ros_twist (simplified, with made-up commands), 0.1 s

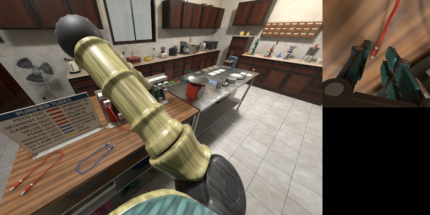R 590 -583 98, 0 0 -100, 97 22 0, 30. Base. Head -54 36. Camera 102 -71 675, 48 -65 -59, -81 -59 0

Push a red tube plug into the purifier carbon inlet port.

twist: {linear: {x: 0.000, y: -0.003, z: -0.084}, angular: {x: 0.00, y: 0.00, z: 0.25}}
gripper: {position: 0.036}
cmd_vel: {linear: {x: 0.000, y: 0.000}, angular: {z: 0.00}}
head: {pan: 0.00, tilt: 0.00}
